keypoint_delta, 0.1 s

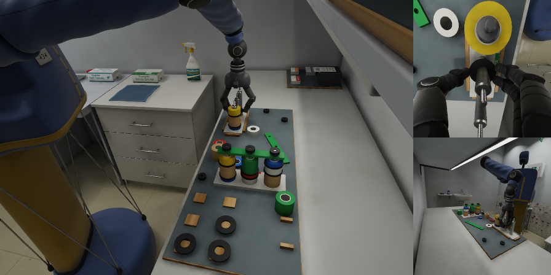R 99 517 984, -1 100 -1, -97 0 26, 49, tips 0 -37 176, 15 35 178, -15 34 178. Camera 600, -5 56 83, 100 8 0

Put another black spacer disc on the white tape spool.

R499516499486501504514501497t500510498i500491498m500492498
